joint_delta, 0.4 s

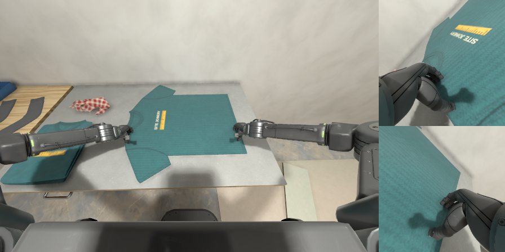R joints 82 54 -121 99 29 -37 83, 534 -271 813, 0 0 -100, 100 3 0, 60, tips 13 3 104, 18 76 105, 3 76 105, -10 76 102, -24 78 91. L joints 80 64 -119 98 30 -33 78, 518 338 813, 0 0 -100, -100 -3 0, 60, tips 13 -3 104, 18 -76 105, 3 -76 105, -10 -76 102, -23 -78 91. Torso joints 750. Base. Head 0 52. Camera 127 0 1414, 62 0 -79, 0 -100 0

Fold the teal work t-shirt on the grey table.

R500496498495507502496490t500505500i500495500m500495500r500495500l501495501 L499496499495505503497490t500495500i500505500m500505501r500505500l500505501 T499
